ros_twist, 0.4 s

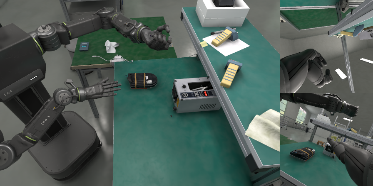R 382 249 131, 1 62 -79, 61 62 49, 24, tips 47 87 63, 22 118 84, 4 128 86, -15 122 82, -33 101 74. L 609 395 460, 67 15 73, -63 63 45, 6, tips 15 -26 90, 15 -53 92, 5 -36 62, -8 -34 56, -18 -33 50. Camera 875 -66 785, -42 48 -77, 76 65 -2

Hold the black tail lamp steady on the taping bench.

right_twist: {linear: {x: -0.036, y: 0.098, z: -0.068}, angular: {x: -0.54, y: -0.36, z: 0.53}}
right_gripper: {position: 0.024}
right_thumb: {thumb_x: 0.000, thumb_y: 0.000, thumb_z: 0.000}
right_index: {index_x: 0.000, index_y: 0.000, index_z: 0.000}
right_middle: {middle_x: 0.000, middle_y: 0.000, middle_z: 0.000}
right_ring: {ring_x: 0.000, ring_y: 0.000, ring_z: 0.000}
right_little: {little_x: 0.000, little_y: 0.000, little_z: 0.000}
left_twist: {linear: {x: 0.132, y: 0.101, z: -0.198}, angular: {x: -0.83, y: 0.67, z: 0.53}}
left_gripper: {position: 0.006}
left_thumb: {thumb_x: 0.000, thumb_y: 0.000, thumb_z: 0.000}
left_index: {index_x: 0.000, index_y: 0.000, index_z: 0.000}
left_middle: {middle_x: 0.000, middle_y: 0.000, middle_z: 0.000}
left_ring: {ring_x: 0.000, ring_y: 0.000, ring_z: 0.000}
left_little: {little_x: 0.000, little_y: 0.000, little_z: 0.000}
